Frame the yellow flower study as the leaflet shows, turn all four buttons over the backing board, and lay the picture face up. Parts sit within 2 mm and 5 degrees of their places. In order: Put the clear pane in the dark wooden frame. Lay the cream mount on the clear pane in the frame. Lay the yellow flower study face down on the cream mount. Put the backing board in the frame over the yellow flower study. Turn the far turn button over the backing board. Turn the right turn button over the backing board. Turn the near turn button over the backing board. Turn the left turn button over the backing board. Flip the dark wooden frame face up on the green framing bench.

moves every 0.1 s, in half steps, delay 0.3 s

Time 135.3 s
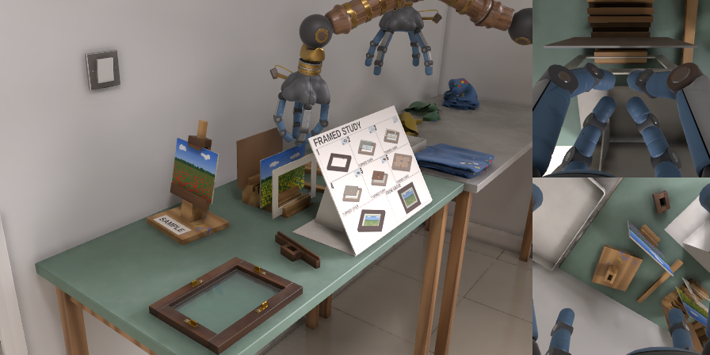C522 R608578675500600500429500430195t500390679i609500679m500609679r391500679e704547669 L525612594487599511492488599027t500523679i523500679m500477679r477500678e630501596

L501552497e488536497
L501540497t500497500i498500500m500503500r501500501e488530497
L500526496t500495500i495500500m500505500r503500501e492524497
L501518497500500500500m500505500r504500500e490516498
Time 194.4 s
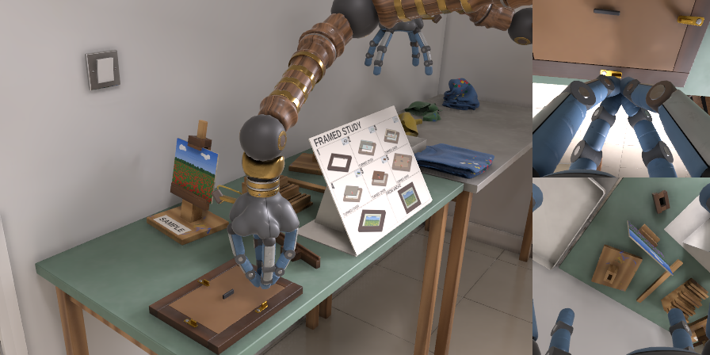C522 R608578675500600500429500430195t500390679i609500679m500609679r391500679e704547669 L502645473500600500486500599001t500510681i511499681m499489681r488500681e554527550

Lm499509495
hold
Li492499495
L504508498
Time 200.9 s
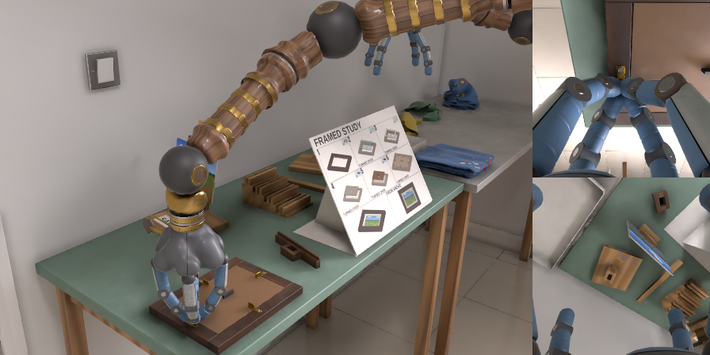C522 R607578674500600500429500430195t500390679i609500679m500609679r391500679e704547669 L469654457500600500492500600002t500511678i511499679m497490678r486501680e538533517

L503508501
L505510502501496502500t500496498i491500496m501507496r509499495
L506512504500490500500m502507497
L507514506500484500500i491500496m503507497r509500496
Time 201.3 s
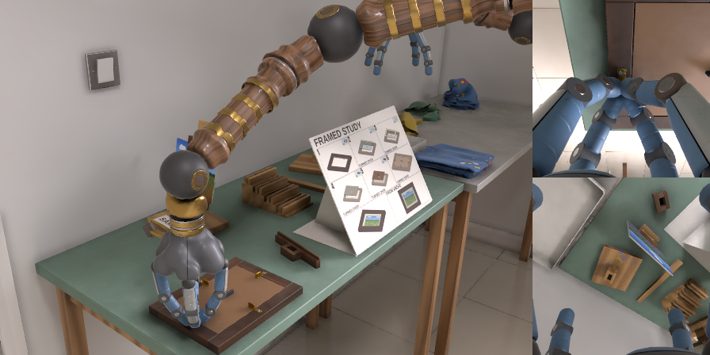C522 R608578674500600500429500430195t500390679i609500679m500609679r391500679e704547669 L469656457500600500492500600001t500510677i510499679m496490678r487500679e538534516

L509518507500478500500m503508497r510500496
L511518511500466500500t500496499e504508505
L513518514502454499500e502504504
L510518518502436499500i490500495e505508507
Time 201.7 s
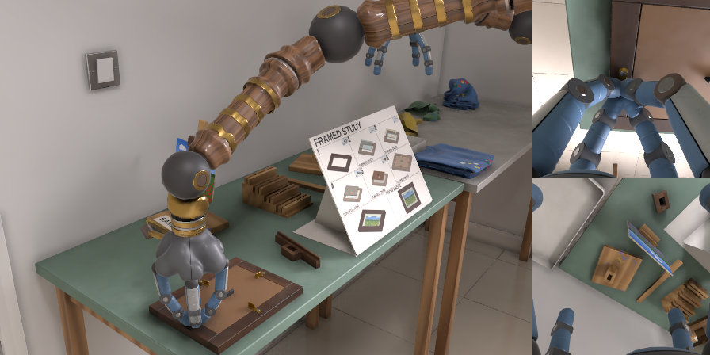C522 R608578674500600500429500430195t500390679i609500679m500609679r391500679e704547669 L469656457499600500482500598000t500510677i509499679m496490678r488500679e539535517

L509518520502422499500m503509496e506512508
L505518522502420499500e504510505
L501518522502422499500e503510501
L498518520502422499500e502510499
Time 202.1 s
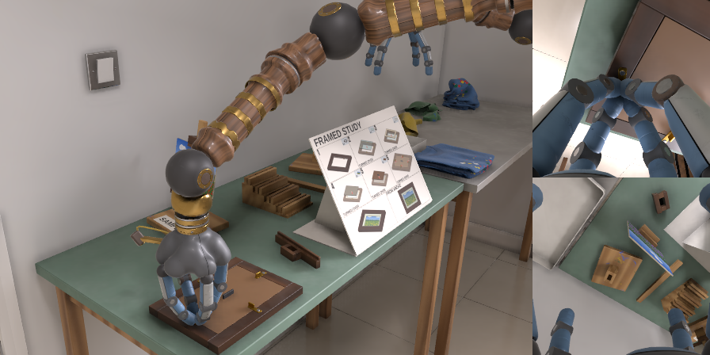C522 R608578674500600500429500430195t500390679i609500679m500609679r391500679e704547669 L470656459499600499444500583000t500509678i509499680m497490678r488500680e539534519

L495518519502422499500e504516498
L492518517502422499500e505516496
L489518515502422499500r510501495e503512492
L488518512502422499500e501512487
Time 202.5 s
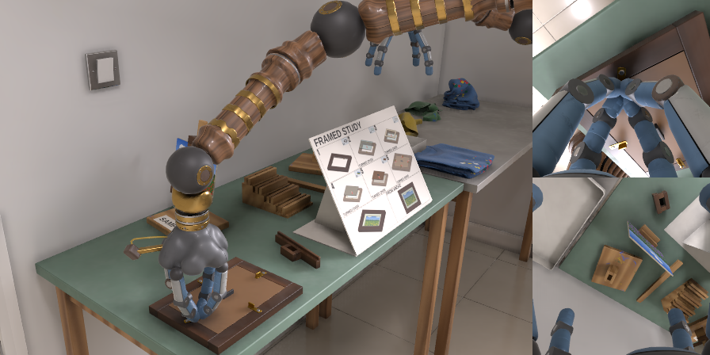C522 R608578675500600500429500430195t500390679i609500679m500609679r391500679e704547669 L470656462500600499407500537000t500509678i510499680m497490678r488499680e539533520

L487518510501432502500i490501495e500512489
L498516501501476502500t500500499i495501496m503504497r506500496
L505512496503522501500t500507501i503501498m503496499r498500498
L507502495502532499500t500511501i510501499m503490500r492500499
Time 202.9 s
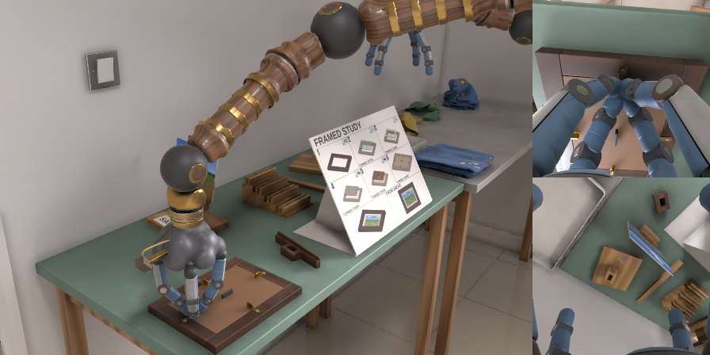C522 R608578675500600500429500430195t500390679i609500679m500609679r391500679e704547669 L468656465501600499402500479000t500509678i510499680m497490679r488500680e539534520

L507490495500524500500t500511502i511500500m503490501
L507474495500514500500t500509502i510500501m501492501
L506464498t500501500i502500500m500499500r499500500
L504468500t500498500i499500500e498482505
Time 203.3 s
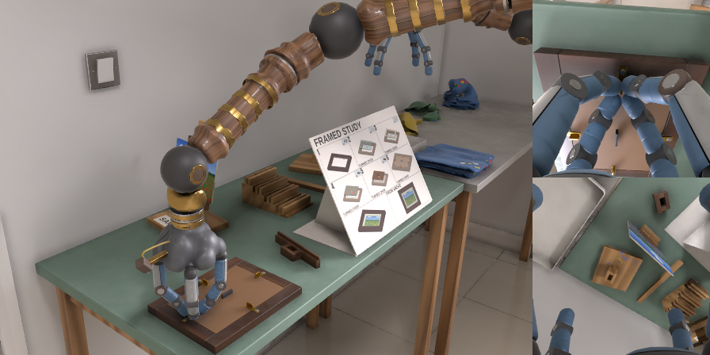C522 R607578675500600500429500430195t500390679i609500679m500609679r391500679e704547669 L468656465500600500401500488013t500517678i515500678m500484678r484500678e539534520

L505476502m500502500e498484505
L503464501e500480511
L503450501i499500500e500474515
L503456503
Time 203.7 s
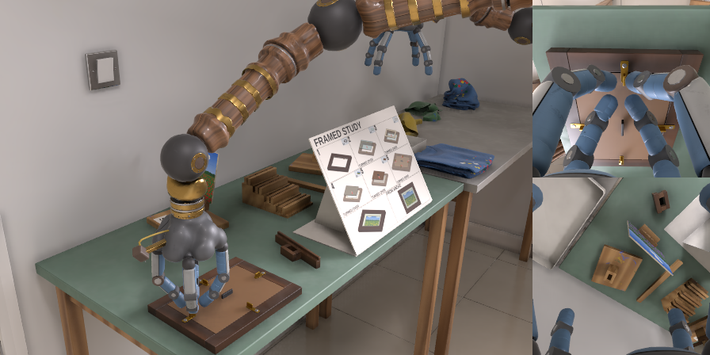C522 R608578674500600500429500430195t500390679i609500679m500609679r391500679e704547669 L469650464500600500400500492020t500520679i520500679m500481679r481500679e539530522

L504474500
hold
L504496498
hold
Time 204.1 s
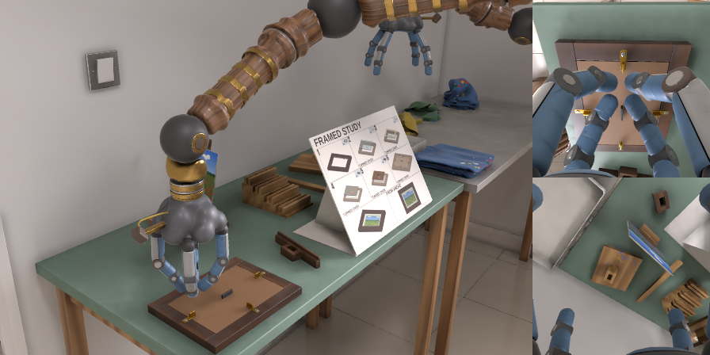C522 R607578674500600500429500430195t500390679i609500679m500609679r391500679e704547669 L469642464500600500400500492019t500519679i519500679m500481679r481500679e539524525

L503498501
hold
hold
L503514501
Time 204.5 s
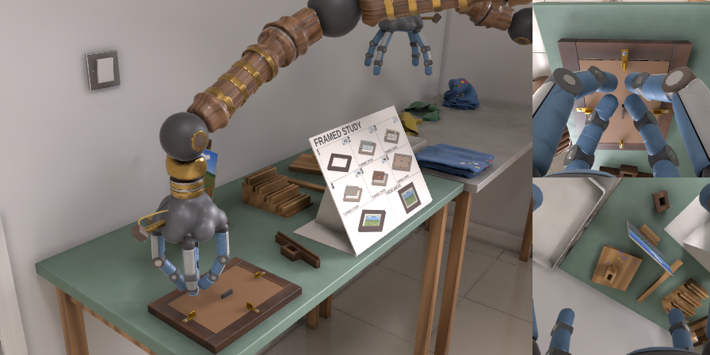C522 R607578674500600500429500430195t500390679i609500679m500609679r391500679e704547669 L469641464500600500400500492019t500519679i519500679m500481679r481500679e539523526

L501532502501502502500
L501546502
L499552503500502500500e502536480
L501544502e503530481
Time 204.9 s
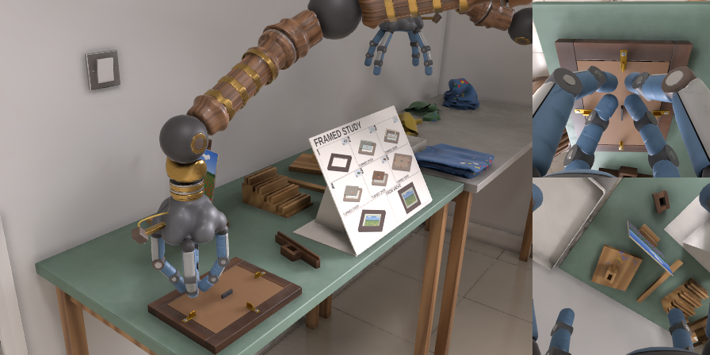C522 R608578674500600500429500430195t500390679i609500679m500609679r391500679e704547669 L469644464500600500400500492019t500519679i519500679m500481679r481500679e539524525

L501530502e503524488
L502520499e506518493
L504514498e503514492
L503506501
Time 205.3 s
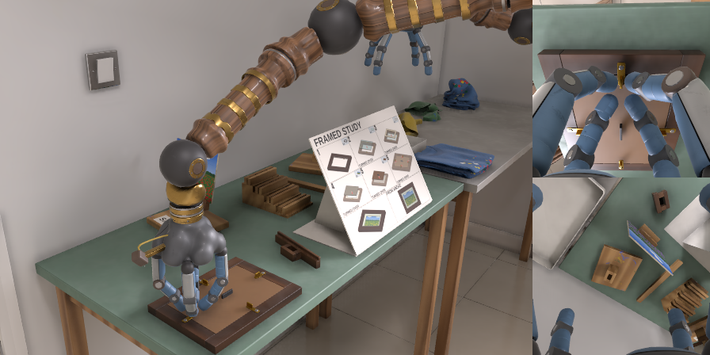C522 R607578674500600500429500430195t500390679i609500679m500609679r391500679e704547669 L468654465501600500400501494019t500519679i519500679m500481679r481500679e539531521

hold
hold
Lt500498500i498500500m500503500r502500500
Lt500495500i495500500m500505500r505500500
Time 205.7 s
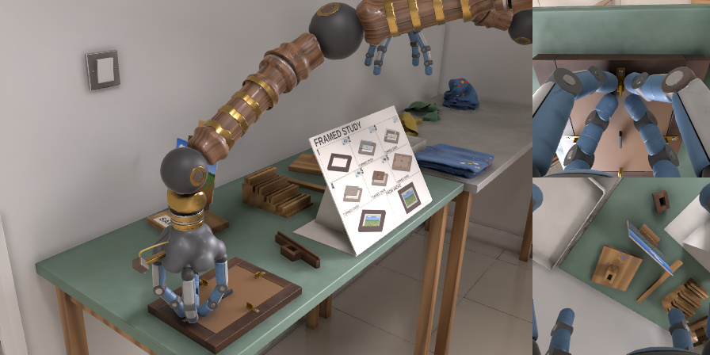C522 R608578674500600500429500430195t500390679i609500679m500609679r391500679e704547669 L468657465500600500400500493018t500518679i519500679m500481679r481500679e539534520

L504500500500500500500m500505500
Lt500495500i495500500m500506500r505500500
Lt500495500i495500500m500506500r505500500
Lt500501500i500500499m500506500r505500500
Lm500501499r506500500
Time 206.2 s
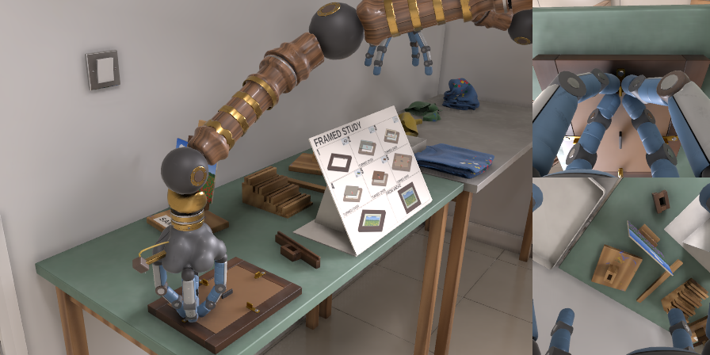C522 R607578674500600500429500430195t500390679i609500679m500609679r391500679e704547669 L468657465500600500400500493009t500514679i515500679m500486679r485500679e539534520

Lt500493497i491500496m500510495r508500496
Lt500480489i475500485m499524484r523499484
Lt500472482i462500472m499538470r535500470
Lt500471479i459501467m500542465r540501466
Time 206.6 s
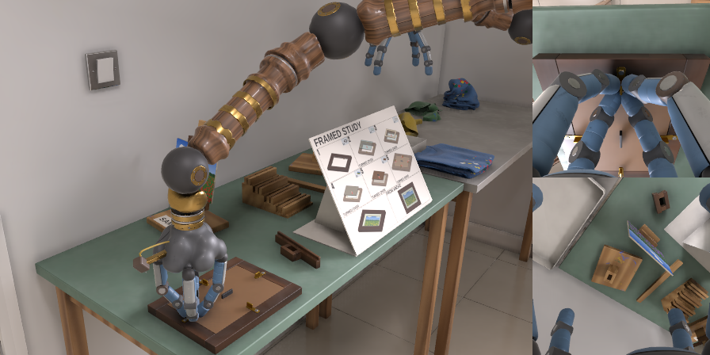C522 R608578674500600500429500430195t500390679i609500679m500609679r391500679e704547669 L468657465500600500400500494007t500515679i515500679m501488680r489500680e539534520

Lt500474482i462502471m500539469r536501471
Lt500474481i461502469m500539468r536502470
Lt500473480i460502467m500541466r537502468
Lt500473480r536502468
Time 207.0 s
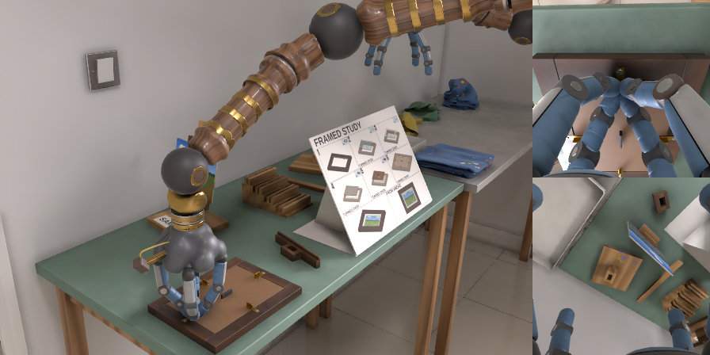C522 R607578674500600500429500430195t500390679i609500679m500609679r391500679e704547669 L468657465500600500400500494000t500510678i512498678m501490679r491499678e540534520

Lt500474482i461501470m500538469r535502471
L503490497497500503500t500473480i460501467m500540466r536502469
L503480497496500506500t500475482i462501470m500537470r533502472
L503468501491500510500t500479486i468501477m500531477r528502479
L503458503486500513500t500477484i465501473m500535473r531502475
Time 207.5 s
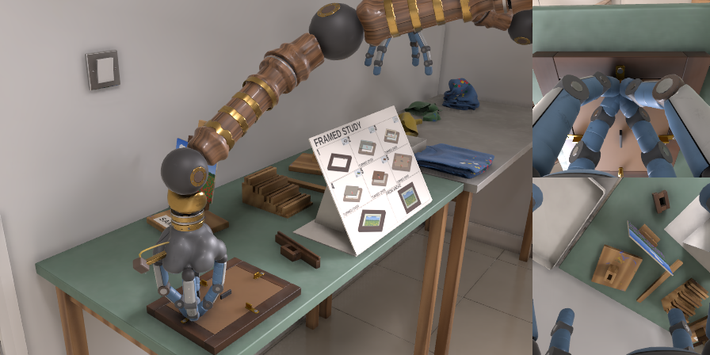C522 R607578674500600500429500430195t500390679i609500679m500609679r391500679e704547669 L468657465500600499400500493000t500510678i512499679m500491678r493498677e539534520

L504448505481500517500t500474481i461501469m500538468r534502471e526478571
L506442504477502518500t500473480i460501467m500540466r536502469e534476579
L503440501476500521500
L498440494476500521500
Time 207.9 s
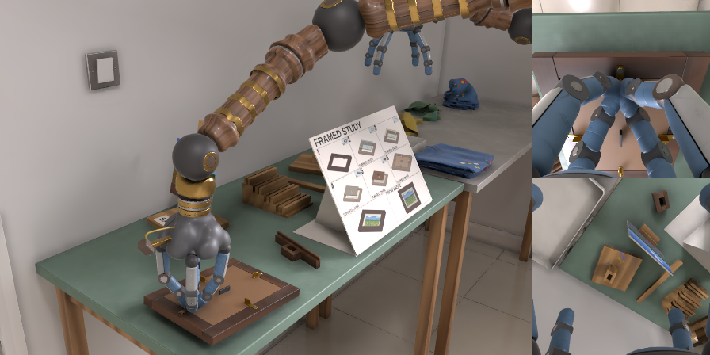C522 R607578674500600500429500430195t500390679i609500679m500609679r391500679e704547669 L468650464492599491401491494000t500510678i512499679m500491678r493498677e542531529

L494444492475500522500
L490446491475502522500e540510552
L484448489475502522500e535514541
L477450486475502522500
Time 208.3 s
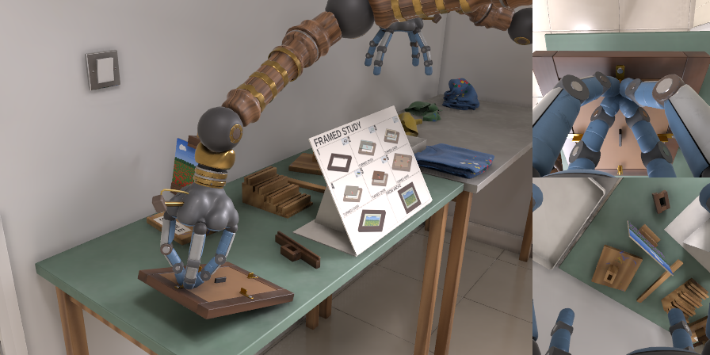C522 R607578675500600500429500430195t500390679i609500679m500609679r391500679e704547669 L467637463476593473403475497000t500510678i512499679m500491678r493498677e550526546

L475454487476504521500
L474456490477506523500
L471458493475506524500
L468462496475508524500
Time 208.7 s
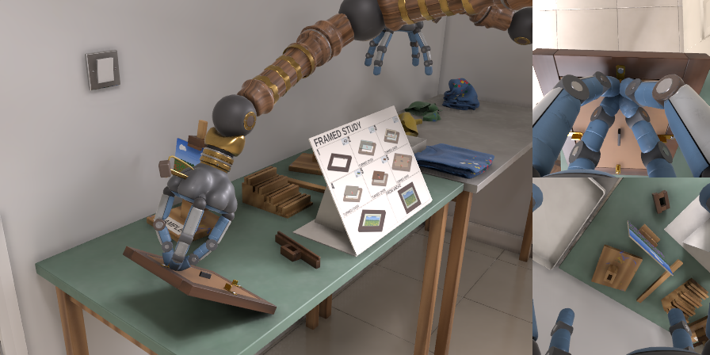C522 R607578675500600500429500430195t500390679i609500679m500609679r391500679e704547669 L462627460461582457409459505000t500510678i512499678m500491678r493498677e559529556

L465464495476510525500
L468468492478510525500
L471474493478510525500
L476478495476510525500
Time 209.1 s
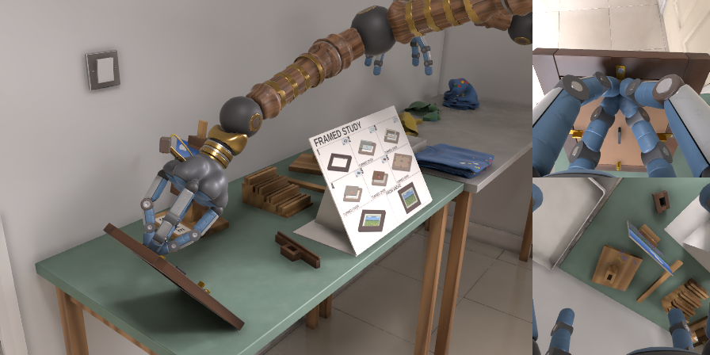C522 R608578675500600500429500430195t500390679i609500679m500609679r391500679e704547669 L453618459446564446418446519000t500510678i512499678m500491678r493498677e566538560

L488484498479508527500t500499500i496501498m500504498r501502500
L500488504479506527500t500488493i480501487m500520487r517502489
L515496515479504527500t500478484i466501474m500534473r531502476
L530500524479504527500t500472479i459502467m500541466r538502468
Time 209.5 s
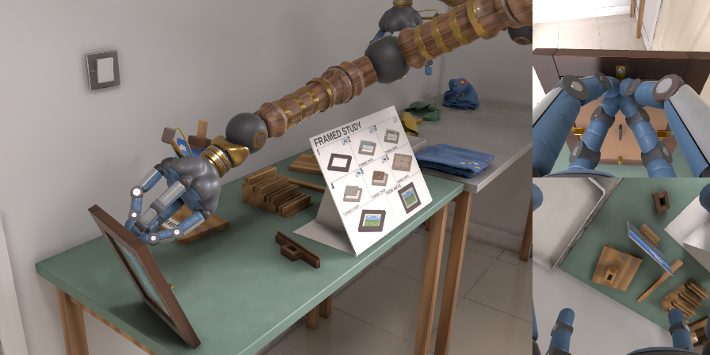C522 R607578674500600500429500430195t500390679i609500679m500609679r391500679e704547669 L446612457432543441431437534000t500510678i512499678m500491678r493498677e575554559

L545502533480502524500
L557502541483500522500
L560502544483500520500
L560506544485500520500e534496524
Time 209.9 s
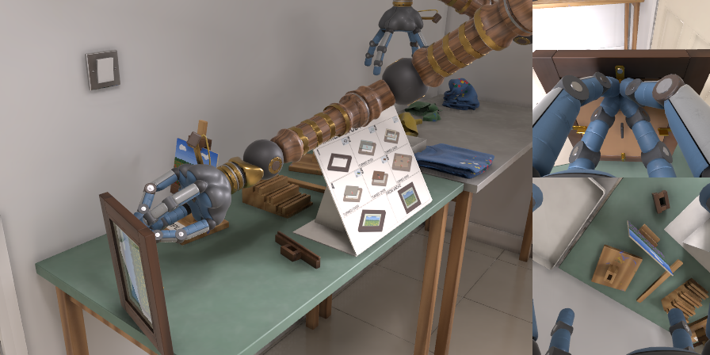C522 R607578674500600500429500430195t500390679i609500679m500609679r391500679e704547669 L450611461423519439445431547000t500510678i512498678m500491678r493498677e586567559

L558510543485500520500
L555512542484498518500
L550514535487498516500
L540512528488498514500
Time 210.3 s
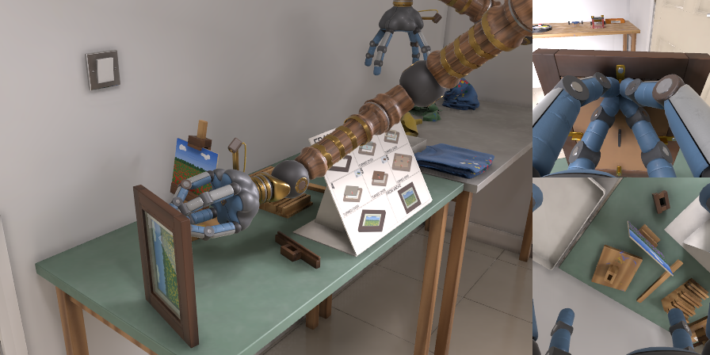C522 R608578675500600500429500430195t500390679i609500679m500609679r391500679e704547669 L462612472421500438457429555000t500510678i512498678m500491678r493498677e598569564

L528510519491498510500
L515508509496500506500e495500498
L505504502e491498499
hold
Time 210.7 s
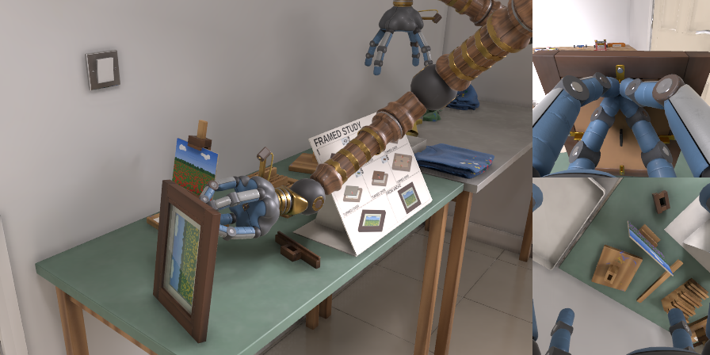C522 R608578675500600500429500430195t500390679i609500679m500609679r391500679e704547669 L472614479423484438464430562000t500510678i512498678m500491678r493498677e605572566

hold
hold
L505502502t500476482i463502471m500537470r533502473
L511500506500504500500t500478484i465502474m500534473r531502476
L517500508500506500500t500479485i467501475m500533475r529502477
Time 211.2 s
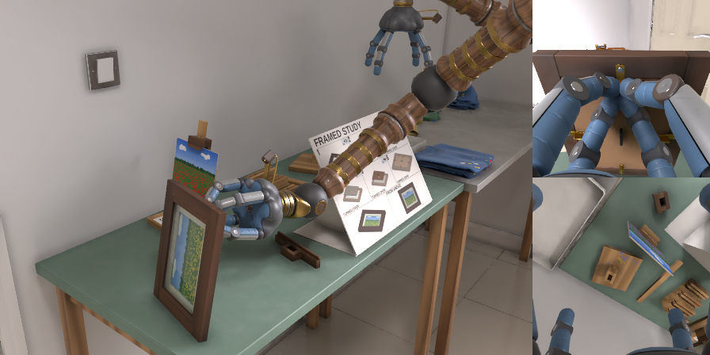C522 R608578675500600500429500430195t500390679i609500679m500609679r391500679e704547669 L473614480423482439466430563000t500510678i512498678m501491678r493499677e605572566

L518498507500506500500t500479486i468502477m500532476r528502479
L518496507t500480487i469502478m500531477r527501480
L515498504500502500500t500485491i476501485m500521485r519501487
L508498503500502500500t500496498i492501496m500506496r504501497
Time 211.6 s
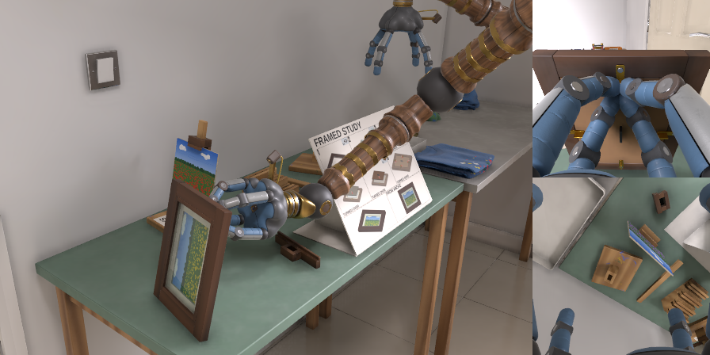C522 R608578675500600500429500430195t500390679i609500679m500609679r391500679e704547669 L476615482421483441467430564000t500510678i512498678m500491678r493498677e609573566

L504498498t500504500i503501500m500495500r494501501
Lt500509500i508502500m500490500r489501501
Lt500508500i507502500r490502502
Lt500506501
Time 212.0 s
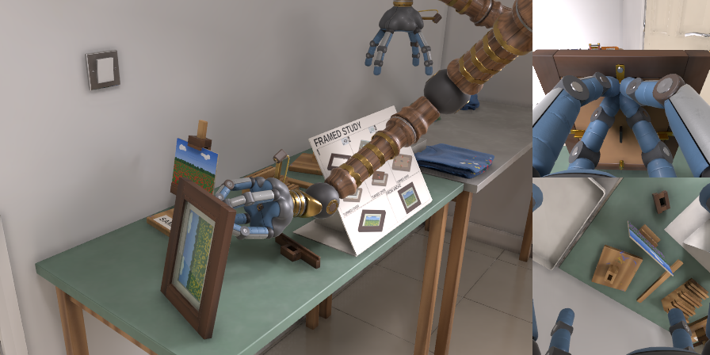C522 R608578675500600500429500430195t500390679i609500679m500609679r391500679e704547669 L478615484420483442469430565002t500511679i513498679m500490679r492498677e614574567

Lt500503501
Lt500502501r498500500
L501498497t500504501i503500500m500497500r496500500
L502492499t500511500i508500500m500492500r491500500
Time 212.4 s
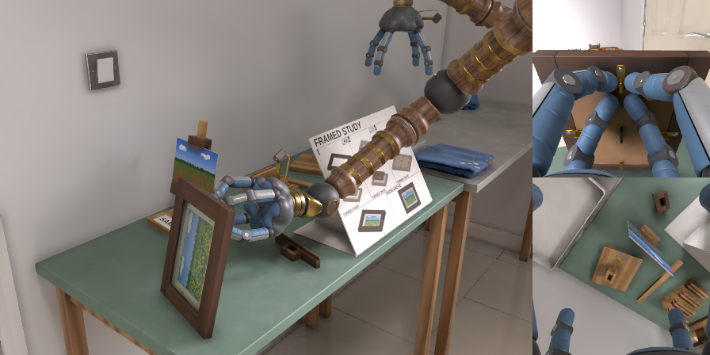C522 R608578675500600500429500430195t500390679i609500679m500609679r391500679e704547669 L478615484420482442469430565020t500520679i520500679m500480679r481500679e614575567

L504486500t500517499i513500500m500487500r486500500
L505480502t500523498i517500500m500483500r483500500
L505476502t500525498i519500500m500481500r482500500
L504476500t500521498r487500500e500486511
L504478498t500507500i509500500e498484512
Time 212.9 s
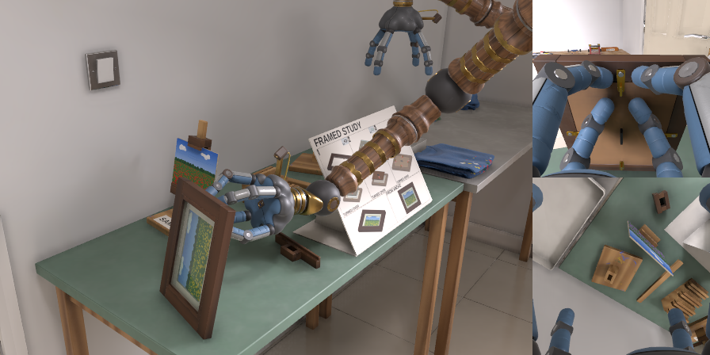C522 R608578675500600500429500430195t500390679i609500679m500609679r391500679e704547669 L479613484420483442469430565042t500533678i528500679m500472678r471500679e615574567

L501478497506500493500t500494502r496500500
L498478496513500484500t500490502i501500500
L496480495519500474500e507460532
L495484493524500466500t500500501r499500500e506462528
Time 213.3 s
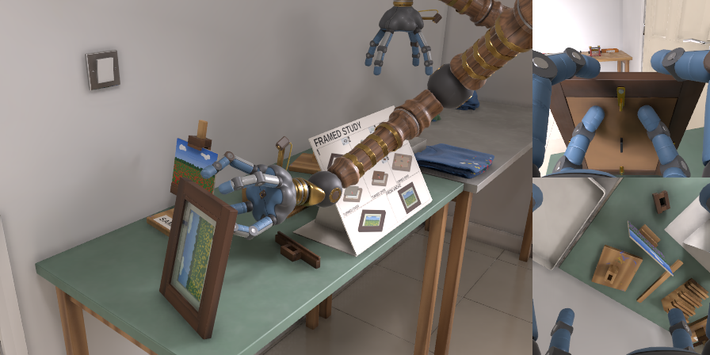C522 R608578675500600500429500430195t500390679i609500679m500609679r391500679e704547669 L479608484420484442468430564079t500554677i544500679m500456678r456500678e616572570

L494490492525500463500t500497500i494500500m500505500r505500500
L495494489525498463500t500492500i489500500m500511500r511500500
L495498489527498462500t500488500i488500500m500511500e478488505
L494500492531500461500t500488500i488500500m500511500r512500500e450466511
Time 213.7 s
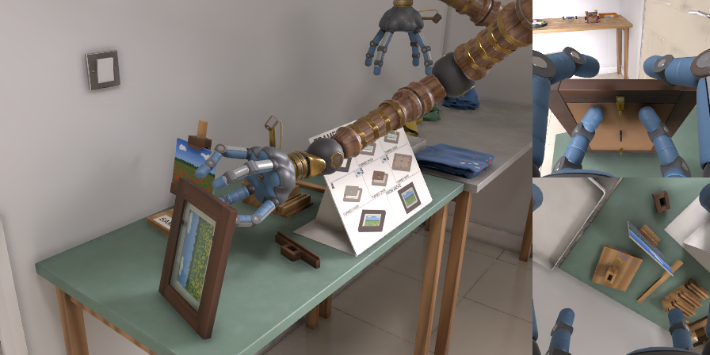C522 R608578675500600500429500430195t500390679i609500679m500609679r391500679e704547669 L478605484419510442453430553072t500546679i545500679m500455678r455500678e620566575

L494502496533500455500t500488500i488500500m500512500r512500500e422440516
L497504497533500455500t500488500i488500500m500512500r512500500
L501510497531500456500t500501500i501499499m500512500r512500500
L504514498527500462500t500493496i489498494m500506496r509502495
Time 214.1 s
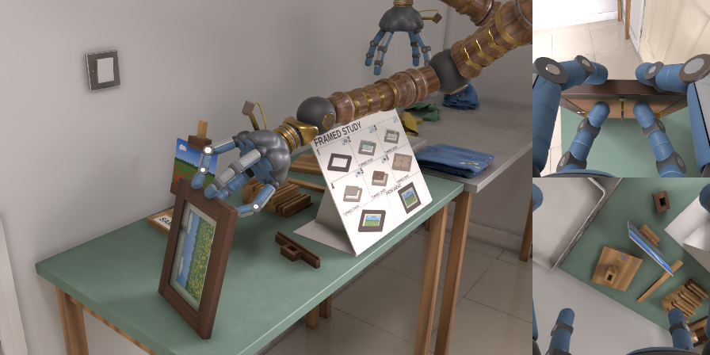C522 R608578675500600500429500430195t500390679i609500679m500609679r391500679e704547669 L477606483428545448433437539047t500533679i532500679m500467679r467500679e617564575

L509516505521500473500t500486491i480497488m499513491r516502489
L517518510514500483500t500478488i470498483m499519486r520502485
L526518515t500483491i475498486m501517489
L533520521t500487493i480496489m505515491r518506489
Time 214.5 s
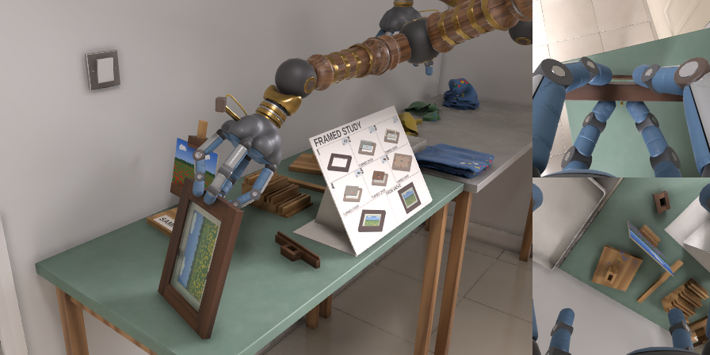C522 R608578675500600500429500430195t500390679i609500679m500609679r391500679e704547669 L479607484446574460416453527032t500529678i528502678m500478677r477499678e597546578

L540524526498500501500t500491495i487494492m507513493r516508491
L546530530497500503500t500491495i487493493m507515492r517509491
L548540531495500504500t500490495i486493492m508516491r518509490
L549548533494500507500i487492493m508517490r518509489
